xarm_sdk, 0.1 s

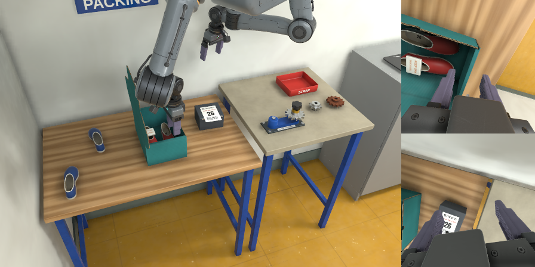R 330 -186 288, 17 2 -98, -7 -100 -3, 94. L 177 227 173, 1 1 -100, -93 37 -1, 47. Base. Camera -623 979 1083, 50 -57 -65, -75 -66 0
right.set_servo_cartesian([330.4, -186.0, 288.4, -178.2, -9.9, -4.3])
right.set_gripper_position(850)
left.set_servo_cartesian([176.8, 226.5, 172.9, -179.7, 0.6, -111.7])
left.set_gripper_position(423)
base.move(0.0, 0.0, 0.0)

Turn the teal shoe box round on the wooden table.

right.set_servo_cartesian([330.6, -186.3, 288.8, -178.1, -9.8, -4.3])
left.set_servo_cartesian([173.3, 226.4, 159.9, -179.9, 0.1, -118.2])
